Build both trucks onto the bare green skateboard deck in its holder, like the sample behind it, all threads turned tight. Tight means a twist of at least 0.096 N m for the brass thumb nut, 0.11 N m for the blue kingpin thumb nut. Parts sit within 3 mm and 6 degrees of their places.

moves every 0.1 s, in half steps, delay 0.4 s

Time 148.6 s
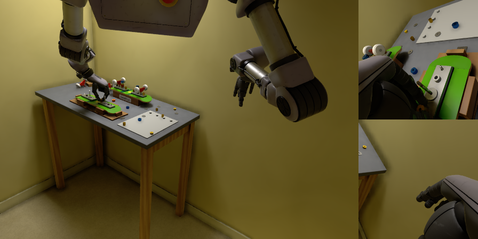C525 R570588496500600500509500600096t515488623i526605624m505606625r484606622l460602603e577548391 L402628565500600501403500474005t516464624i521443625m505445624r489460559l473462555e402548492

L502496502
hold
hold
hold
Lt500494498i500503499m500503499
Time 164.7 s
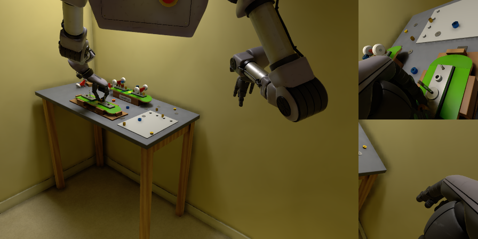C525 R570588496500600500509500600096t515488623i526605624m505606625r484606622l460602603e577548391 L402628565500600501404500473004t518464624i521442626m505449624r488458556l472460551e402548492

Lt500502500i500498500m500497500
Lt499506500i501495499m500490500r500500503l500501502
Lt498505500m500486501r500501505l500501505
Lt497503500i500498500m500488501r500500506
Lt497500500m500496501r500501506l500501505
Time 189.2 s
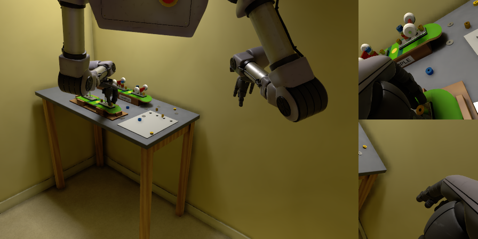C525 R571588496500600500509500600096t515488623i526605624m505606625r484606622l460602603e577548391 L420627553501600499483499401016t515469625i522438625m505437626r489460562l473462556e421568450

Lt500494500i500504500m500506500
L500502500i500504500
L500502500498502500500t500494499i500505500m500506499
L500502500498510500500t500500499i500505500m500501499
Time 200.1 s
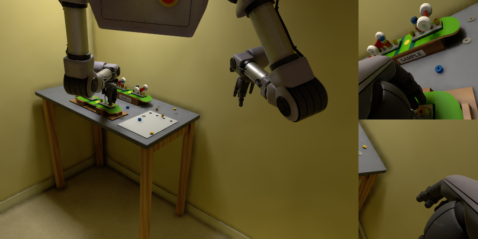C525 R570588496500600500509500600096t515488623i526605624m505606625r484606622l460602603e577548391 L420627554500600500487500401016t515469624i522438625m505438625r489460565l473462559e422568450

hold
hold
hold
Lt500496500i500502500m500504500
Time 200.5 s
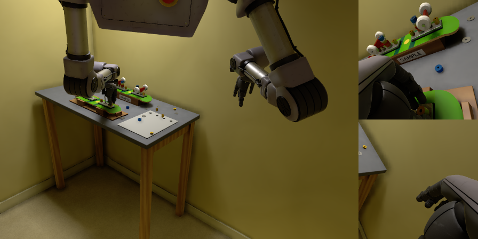C525 R570588496500600500509500600096t515488623i526605624m505606625r484606622l460602603e577548391 L419627554500600500487500401016t515469624i522438625m505438625r489459566l473462559e422568450

Lt500495500i500504500m500505500
Lt500495500m500505500
L500500500500510500500t500499500i500504500m500506500
L500502500500548500500i500504500m500501499
L498502500500590500500t500500499i500502500m500500499
L498500500500614500500t501492497i500501499m500503498
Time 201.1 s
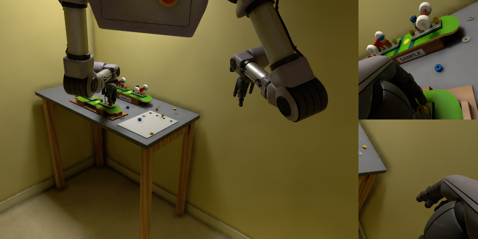C525 R570588496500600500509500600096t515488623i526605624m505606625r484606622l460602603e577548391 L419627554500600500486500401009t515465625i522441625m505442626r489459566l473462559e422568450

L498500500500622500500t501486496i500504498m500507498r500500497l500500498
L498498500498620498500t501483495i499507497m500509497
L498498502498620498500r500500497l500500497
L498500502498620498500r500500497
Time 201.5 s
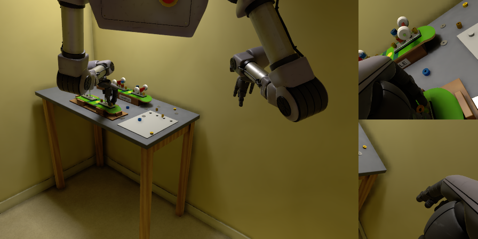C525 R570588496500600500509500600096t515488623i526605624m505606625r484606622l460602603e577548391 L419627554499600500448499415008t515466624i521442626m505443625r489459566l473462559e415567453

L500498502500612498500i499508497l500500498
L500498500498574500500r500500497l500500498
L500498498498532500500
Lr500499497l500499498
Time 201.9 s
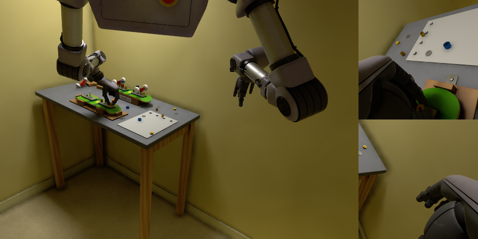C525 R570588496500600500509500600096t515488623i526605624m505606625r484606622l460602603e577548391 L419627554499600501400499492005t516463624i521442625m505445626r489459562l473462556e408558479

L502498500t499490496i500506498m500505497l500499498
Lr500499498l500499498
Lr500499498l500499498
Lt500489497m500505498r500499499
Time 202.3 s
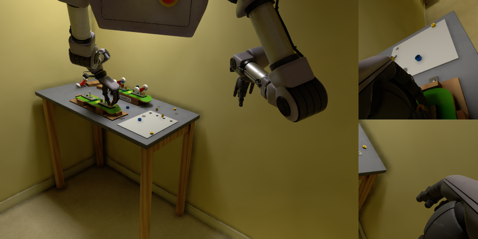C525 R570588496500600500509500600096t515488623i526605624m505606625r484606622l460602603e577548391 L418627553500600500403500525005t516463624i521442625m505445626r488459559l473462554e412553489

L502498502
hold
hold
hold
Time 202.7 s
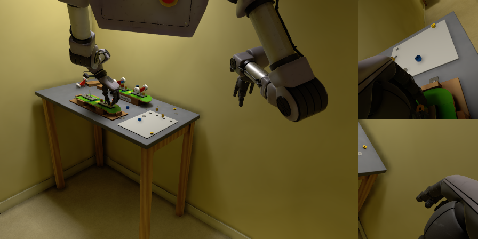C525 R570588496500600500509500600096t515488623i526605624m505606625r484606622l460602603e577548391 L419627553500600500403500525006t515464624i521442625m505444625r488458556l472461551e412553490

Lt500494498i500503499m500503499
L500498500500492500500t500500499i500500501m500501500
L500498500500452500500t500501500i500499500m500499500
L500500500500410502500
L501500496500388500500t500501500i500499499m500498500
L502500498502380500500
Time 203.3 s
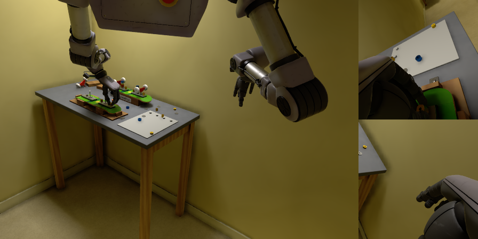C525 R570588496500600500509500600096t515488623i526605624m505606625r484606622l460602603e577548391 L419627554500600500403500523007t515465624i521442625m505444626r488457556l472461551e412553489

L502500498502380498500t500503500i500497500m500496500
L502500498502378498500i500498500m500497500
L502500500502380500500i500499500m500496500r500501503l500501502
L502500502502388500500r500502506l500501504
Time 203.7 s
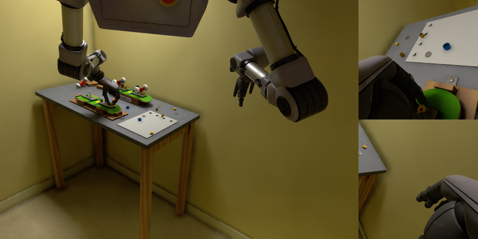C525 R570588496500600500509500600096t515488623i526605624m505606625r484606622l460602603e577548391 L419627554499600499406499465011t514467625i522440625m505442626r488457556l472461551e407560474

L504500503502426500500t501500500r500502506l500501505
L500498502502470502500r500501505l500501505
Lr500500504l500501504
Lr500500503
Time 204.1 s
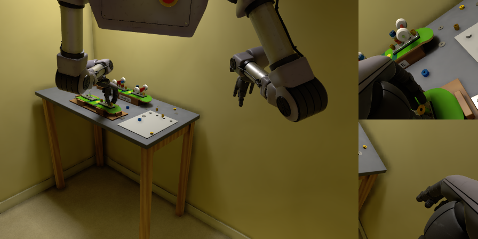C525 R571588496500600500509500600096t515488623i526605624m505606625r484606622l460602603e577548391 L419627554501600499474499404016t514469625i522438625m505438626r488459559l473461553e418568452

hold
Ll500500501
L498502498
L498504498
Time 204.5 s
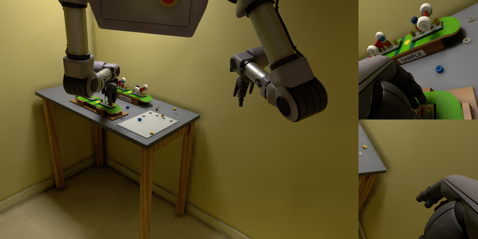C525 R570588496500600500509500600096t515488623i526605624m505606625r484606622l460602603e577548391 L419626554500600500487500401016t515469625i522438625m505437626r489460565l473463559e422568450

hold
hold
hold
hold
Lt500496500i500502501m500505500
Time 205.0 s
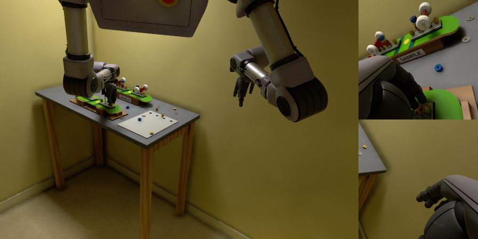C525 R570588496500600500509500600096t515488623i526605624m505606625r484606622l460602603e577548391 L419627554500600500486500401016t515469625i522438625m505437626r489460566l473463560e422568450

L500500500500502500500t500494500i500504501m500506500
Li500505500m500501499
L500500500500510500500t500500499i499507499
L500500500500548500500t500498499i500504499m500500499
L498500500500590500500t500492498m500506499l500500499
L496500499500612500500t501486496i500505498m500509498r500500497l500500497
L496498501500620500500t501483494i499508497m500508497
